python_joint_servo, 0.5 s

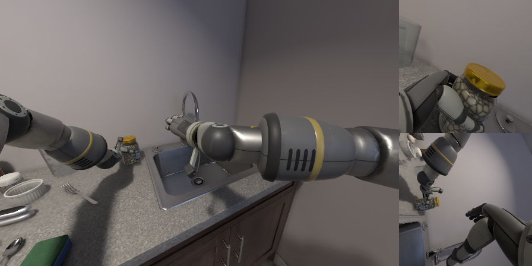R joints 126 14 -93 106 17 -39 51, 645 208 235, 74 36 -56, 4 82 58, 81, tips 13 -10 103, 18 89 104, 3 90 105, -11 90 102, -24 88 86. L joints -31 134 0 80 0 -33 -130, 772 566 67, 90 -13 -41, -14 -99 0, 80, tips 13 9 103, 17 -86 105, 3 -80 105, -11 -80 102, -23 -80 90. Torso joints 168. Camera 280 28 393, 90 28 -34, 30 -96 0
right.servo_j([2.198, 0.246, -1.622, 1.841, 0.294, -0.685, 0.888])
right.gripper.move(0.081)
right.move_thumb(0.013, -0.010, 0.103)
right.move_index(0.018, 0.089, 0.104)
right.move_middle(0.003, 0.090, 0.105)
right.move_ring(-0.011, 0.090, 0.102)
right.move_little(-0.024, 0.088, 0.086)
left.servo_j([-0.540, 2.346, -0.008, 1.397, 0.001, -0.577, -2.275])
left.gripper.move(0.080)
left.move_thumb(0.013, 0.009, 0.103)
left.move_index(0.017, -0.086, 0.105)
left.move_middle(0.003, -0.080, 0.105)
left.move_ring(-0.011, -0.080, 0.102)
left.move_little(-0.023, -0.080, 0.090)
torso.move(0.168)

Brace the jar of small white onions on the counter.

right.servo_j([2.195, 0.248, -1.622, 1.843, 0.291, -0.685, 0.889])
left.servo_j([-0.486, 2.362, -0.043, 1.414, 0.029, -0.556, -2.289])
left.gripper.move(0.063)
left.move_thumb(0.013, -0.028, 0.103)
left.move_index(0.017, -0.065, 0.108)
left.move_middle(0.004, -0.067, 0.104)
left.move_ring(-0.010, -0.073, 0.103)
